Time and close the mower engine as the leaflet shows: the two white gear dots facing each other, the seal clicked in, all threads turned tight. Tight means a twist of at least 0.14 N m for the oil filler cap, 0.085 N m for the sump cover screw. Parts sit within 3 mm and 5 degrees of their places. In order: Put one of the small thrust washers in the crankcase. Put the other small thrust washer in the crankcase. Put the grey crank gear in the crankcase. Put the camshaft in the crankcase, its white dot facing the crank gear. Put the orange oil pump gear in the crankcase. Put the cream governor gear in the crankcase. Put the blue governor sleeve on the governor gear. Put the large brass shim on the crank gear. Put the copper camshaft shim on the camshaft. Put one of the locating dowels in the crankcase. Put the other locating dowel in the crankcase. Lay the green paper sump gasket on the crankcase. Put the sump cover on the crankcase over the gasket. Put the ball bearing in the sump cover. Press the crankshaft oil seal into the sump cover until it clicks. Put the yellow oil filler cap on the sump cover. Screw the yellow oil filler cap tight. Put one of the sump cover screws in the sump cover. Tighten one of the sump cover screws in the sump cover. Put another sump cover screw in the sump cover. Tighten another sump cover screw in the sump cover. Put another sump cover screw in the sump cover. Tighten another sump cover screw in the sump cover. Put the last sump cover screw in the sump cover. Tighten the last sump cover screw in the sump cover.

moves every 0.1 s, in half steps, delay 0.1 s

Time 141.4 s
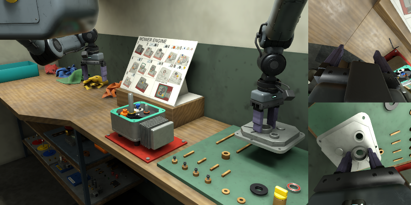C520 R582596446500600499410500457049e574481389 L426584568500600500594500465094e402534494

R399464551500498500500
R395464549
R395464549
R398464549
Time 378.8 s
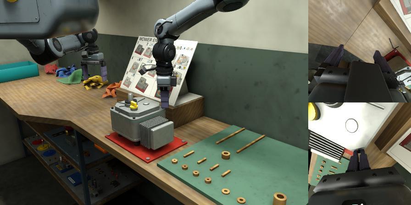C520 R509595495499600500531500595008e556493448 L426584568500600500594500465094e401534495

R498500494499588498500
R498500497500556500500
R500500500500520500500
hold
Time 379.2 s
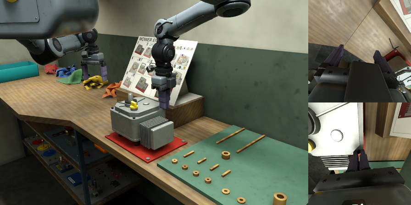C520 R509595495499600500567500574008e556496447 L426584568500600500594500465094e401534495

hold
R501500502500500500504
hold
hold
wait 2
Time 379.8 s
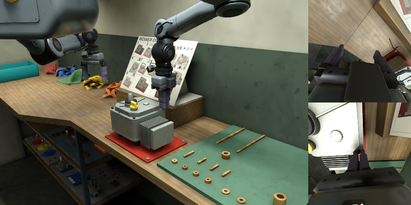C520 R509595495499600500568500574012e556495447 L426584568500600500594500465094e401534495

hold
R500502500500494500500
R503502501500466500500
R504502502500436500500e500482507
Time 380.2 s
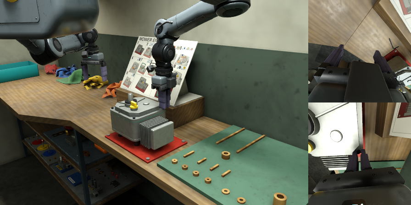C520 R509596495499600500563500577012e556495447 L426584568500600500594500465094e401534495

R503502508500410500500
R502502511500392500500
R499502510500384500500
R500500507500390500494
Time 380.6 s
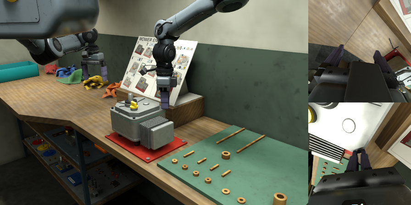C520 R510596496500600500497500600012e554490451 L426584568500600500594500465094e401534495

R499500506500422500500
R499500503500464500500
R499500498500516500500
R501500494500560500500
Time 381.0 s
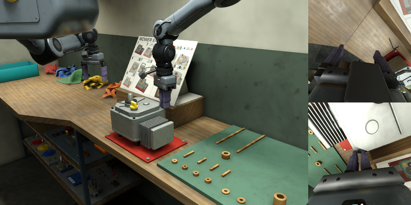C520 R509596498500600500454500589011e553489452 L426584568500600500594500465094e401534495

R502500492500590500500
R501500490500608500500
R498500489500616500497e507518486
R497500492500612500504
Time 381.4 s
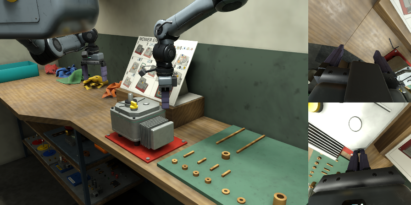C520 R510596496500600500523500597009e555493449 L426584568500600500594500465094e401534495

R497500495500578500500
R499500498500536500500
R501500502500484500500
R503500505500440500500
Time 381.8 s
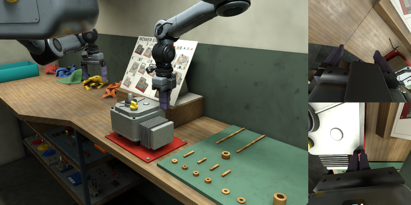C520 R509596494500600500563500578012e556495448 L426584568500600500594500465094e402534495

R503500508500408500500
R501500509500390500500
R501500512500384500500
R499500510500390500494
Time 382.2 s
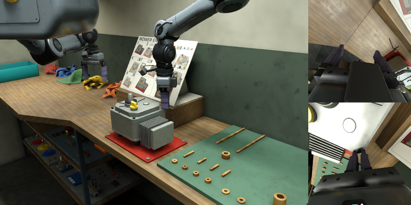C520 R510596496500600500497500600013e554491451 L426584568500600500594500465094e402534495

R499500506500422500500
R498500501500464500500
R499500498500516500500
R501500494500560500500
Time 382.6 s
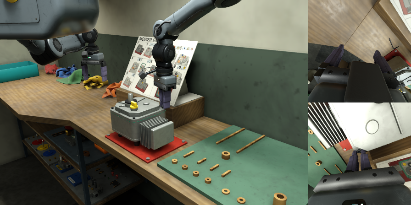C520 R509596497500600500454500589010e553489452 L426584568500600500594500465094e402534495

R502500492500590500500e507512488
R501500490500608500500
R499500491500616500497
R497500492498612501504
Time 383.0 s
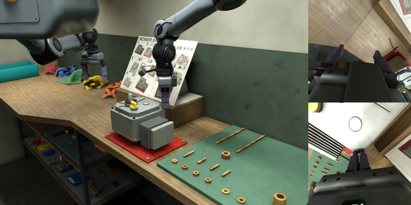C520 R510596496500600500523500597009e555493449 L426584568500600500594500465094e401534495

R497500495500578500500
R499500498500534500500
R502500503500484500500
R503500505500442500500
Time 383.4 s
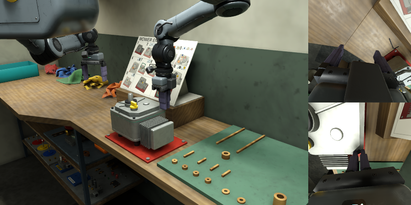C520 R509596495500600500563500578013e555495448 L426584568500600500594500465094e401534495

R501500509500408500500
R501500509500390500500
R501500509500384500500
R498500508500390500494e490470521
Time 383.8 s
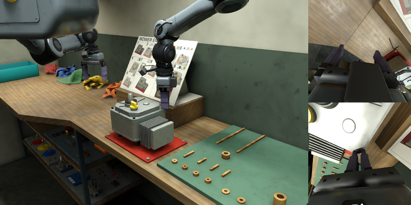C520 R510596497500600500497500600013e554491451 L426584568500600500594500465094e401534495

R497500507500422500500
R499500503500464500500
R501500497500516500500
R502500496500560500500
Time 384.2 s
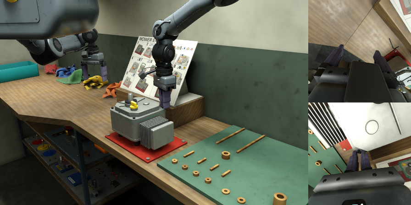C520 R509596497500600500453500589009e553488453 L426584568500600500594500465094e402534495

R502500492498592501500
R501498490500610500497
R499498491500616500497
R497498492500610500504
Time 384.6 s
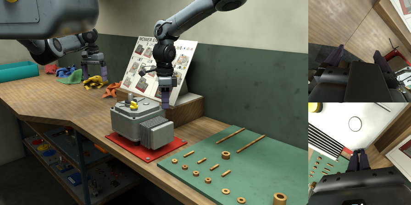C520 R510596496500600500523500597009e555493449 L426584568500600500594500465094e402534495

R497498495500578500500
R497498499500540500500
R498498501501516502500
hold
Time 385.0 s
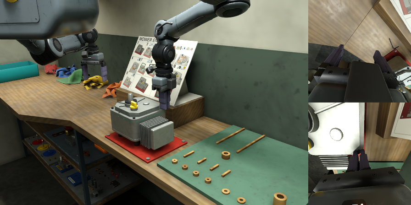C520 R509596495500600500566500575012e556496447 L426584568500600500594500465094e402534495

hold
hold
R502502499
hold
hold
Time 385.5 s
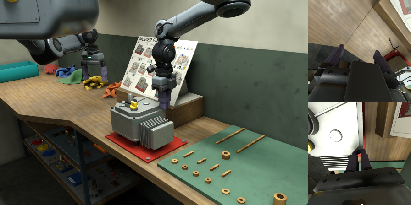C520 R509596495499600500567500574013e556496447 L426584568500600500594500465094e402534495

hold
R501500502500468500500
R503500505500432500500
R503498508500408500500
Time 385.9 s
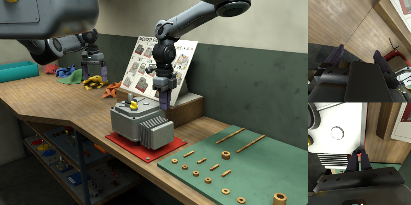C520 R509596495499600500546500589013e556494448 L426584568500600500594500465094e402534495

R501498509500392500500
R499500510500384500500e488470525
R497500509500390500494
R498498508502422499500
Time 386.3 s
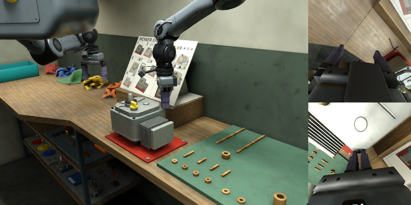C520 R509596497500600499466501594013e554489452 L426584568500600500594500465094e402534495

R499500503501464497500
R502500496499516498500
R501500494498560501500
R502500492500592500500
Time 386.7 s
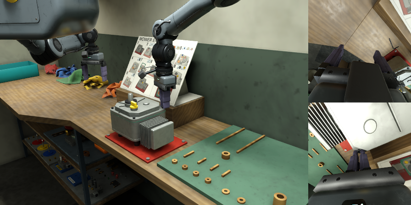C520 R510596497500600499471501596009e554489452 L426584568500600500594500465094e402534495

R499500491500610500496
R497500492500614500500
R496500493500610500510
R497500495500578500504
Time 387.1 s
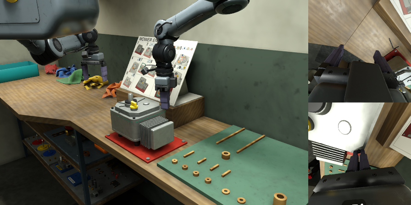C520 R509596495500600499552501586009e555495448 L426584568500600500594500465094e402534495

R497500499501536502500
R499500503500484500500
R502500506500440500500
R503500508500408500500
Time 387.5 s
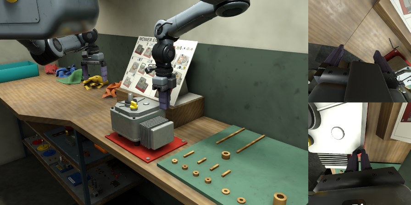C520 R509596495500600499547501588013e555495448 L426584568500600500594500465094e402534495

R503500508500392500500e492472520
R501500509500384500500
R499500510500390500494
R499500506500422500500
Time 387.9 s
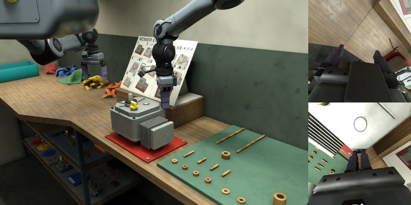C520 R509596497500600499466501594009e553489452 L426584568500600500594500465094e402534495

R499500503500464500500
R502500499500516500500
R502500496500560500497
R502500492500592500497
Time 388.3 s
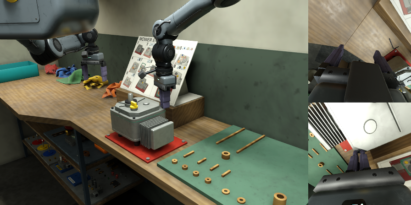C520 R510596497500600499471501596009e554489452 L426584568500600500594500465094e402534495

R499500491500610500497
R497500492500616500497
R497500492500610500504
R497500495500576500500
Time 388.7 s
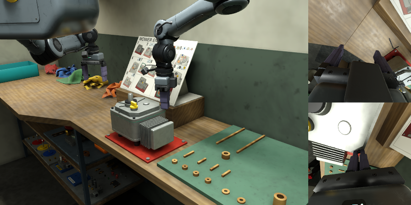C520 R509596495500600499552501585009e555495448 L426584568500600500594500465094e402534495

R497500499500534500500
R501500504500484500500
R503500505500442500500
R503500505500410500500
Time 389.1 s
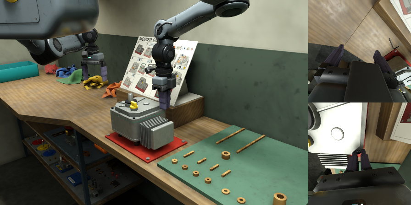C520 R509596495500600499547500588013e555495448 L426584568500600500594500465094e402534495

R501500509500390500500e493470519
R499500510500384500500
R499498510500390500494
R499500506498422501500
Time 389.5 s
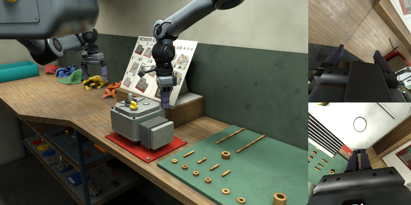C520 R509596497501600500466500594013e553489452 L426584568500600500594500465094e401534495

R499500503498464501500
R502500499500516500500
R501500494500560500500
R500500493500592500500
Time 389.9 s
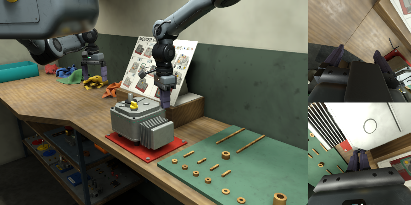C520 R510596497500600499471501596009e554489452 L426584568500600500594500465094e401534495

R499500491500610500500
R497500492500616500497
R496500493500610500503
R495500496500576500500
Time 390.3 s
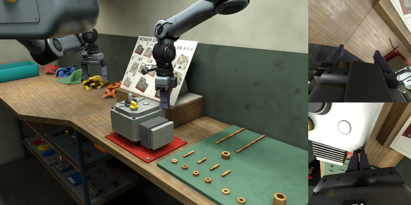C520 R509596495500600499552501586009e555495448 L426584568500600500594500465094e402534495

R497500499500540500500
R498500501500516500500
hold
hold
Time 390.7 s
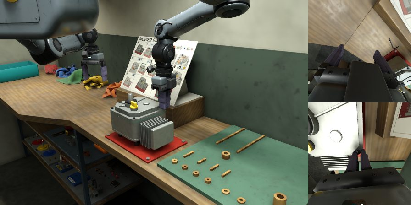C520 R509596495500600499567501574012e555496448 L426584568500600500594500465094e401534495

R500500500500500500500
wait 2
R503500501500468500500
R505500504500432500500
R503500508500408500500e496476515
R501500509500392500500e493472519
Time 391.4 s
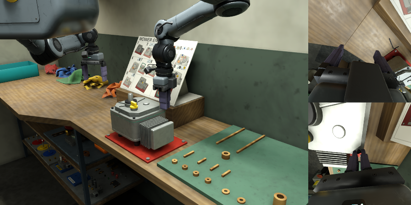C520 R510596495500600499539501592012e555493449 L426584568500600500594500465094e401534495

R501500509500384500500e492476517
R498500508500390500495e491476518
R497500507500422500500
R499500503500464500500
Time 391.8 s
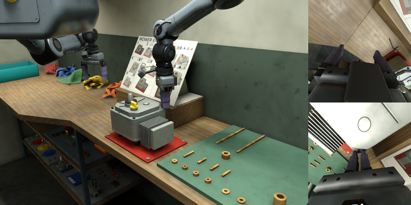C520 R509596497500600499459501591012e553488453 L426584568500600500594500465094e402534495

R502500499500516500500
R502500496500560500500
R502500492500592500496
R501500490500608500500
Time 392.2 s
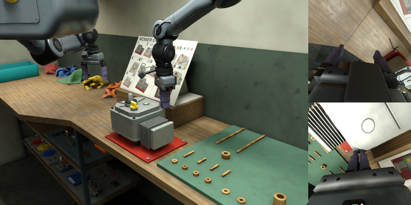C520 R510596497500600499481501598009e554491451 L426584568500600500594500465094e402534495

R499500491500614500500
R497500492500610500510
R497500495500578500504
R499500498500536500500
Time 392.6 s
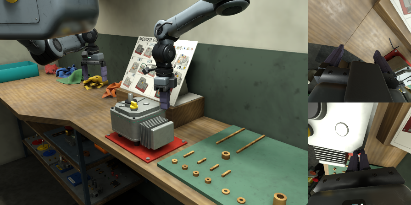C520 R509596495500600499558501582009e555496448 L426584568500600500594500465094e402534495

R501500502500484500500
R503500505500440500500
R503500508500410500500
R502500511500392500500e492472520
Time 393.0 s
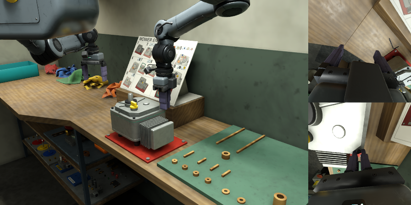C520 R510596495500600499539501592013e555494449 L426584568500600500594500465094e402534495

R499500510500384500500
R499498510500388500494
R499500506500422500500
R499500503500466500500
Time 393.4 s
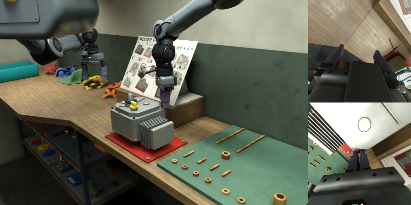C520 R509596497500600499459501591009e553489453 L426584568500600500594500465094e401534495

R502500499500516500500
R502500496500560500497
R502500492500592500497
R502500492500608500497
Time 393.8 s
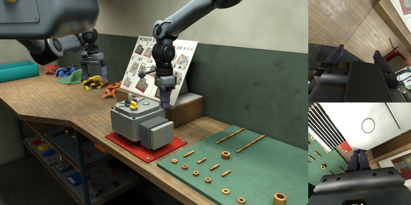C520 R510596497500600499480501598009e554491451 L426584568500600500594500465094e402534495

R499500491500616500497
R497500492500610500504
R497500495500578500500
R499500498500536500500
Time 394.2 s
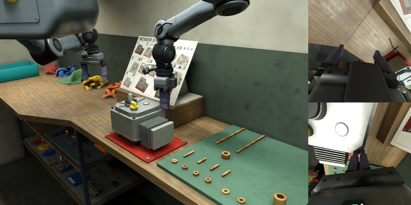C520 R509596495500600499558501582009e555496447 L426584568500600500594500465094e401534495

R502500503500484500500
R502500506500440500500
R502500506500408500500e496476515
R501500509500390500500
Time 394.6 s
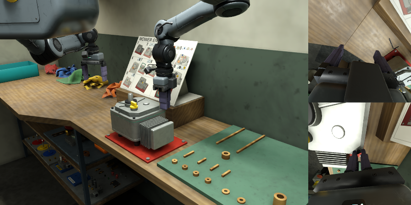C520 R509596495500600499539501592013e555493449 L426584568500600500594500465094e401534495

R502498511500384500500
R498500508500390500494
R497500507500422500500
R499500503500464500500
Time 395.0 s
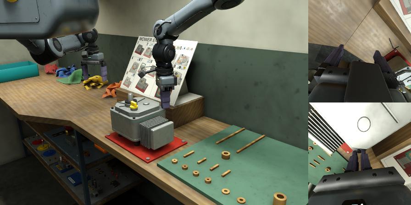C520 R509596497501600500459501591013e553489453 L426584568500600500594500465094e401534495

R502500499500516500500
R501500494500560500500
R500500493500592500500
R499500491500610500500
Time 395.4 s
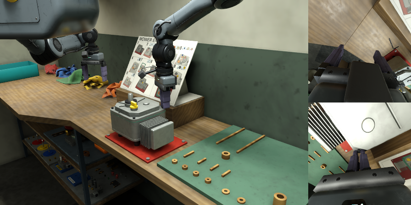C520 R510596497501600499480501598009e554491451 L426584568500600500594500465094e401534495

R496500491500616500497
R496500493500610500503
R495500496500578500500
R497500499501540502500
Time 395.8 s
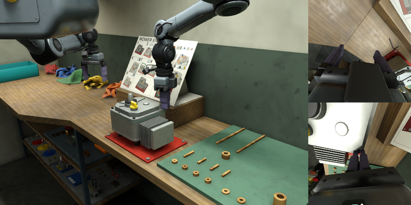C520 R509596495500600499558501582009e555496448 L426584568500600500594500465094e401534495

R498500501501516502500
hold
hold
hold
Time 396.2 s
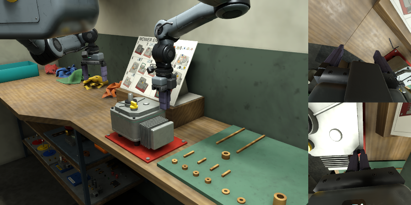C520 R509596494500600499567501574009e555497447 L426584568500600500594500465094e401534495

hold
hold
R500500500
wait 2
R502500503500468500500e497488509
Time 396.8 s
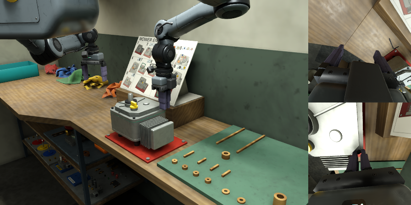C520 R509596495500600499567501574012e555497447 L426584568500600500594500465094e401534495

R503500505500432500500
R503500508500408500500
R503500508500392500500
R501500509502384499500
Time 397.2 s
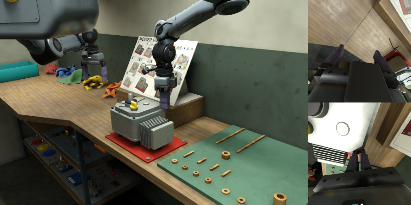C520 R509596496500600499519501598012e554492450 L426584568500600500594500465094e401534495

R498500508502390499495
R497500507500422500500
R498500504500464500500
R502500499500516500500
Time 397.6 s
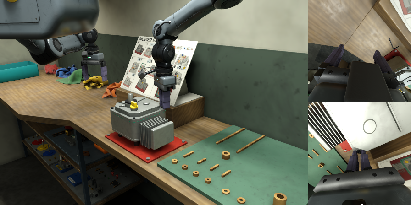C520 R509596498500600500453500588012e553489453 L426584568500600500594500465094e401534495

R503500493500560500500
R500500493500592500496
R499500491500610500500e507518486
R497498492500616500500e506518487
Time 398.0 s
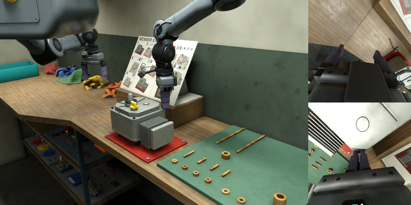C520 R510596496501600500501500600009e555493450 L426584568500600500594500465094e402534495

R496498493500610500510e504520488
R497498495500578500504e502514492
R497498499500536500500
R501498504500484500500
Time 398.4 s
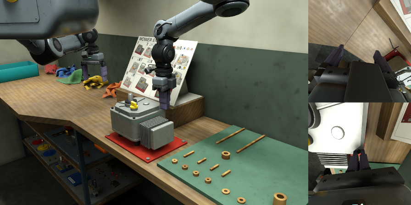C520 R509596495501600499564500577017e555495448 L426584568500600500594500465094e401534495

R501502504500440500500
R503502508500408500500
R503500508500392500500
R501498509500384500500
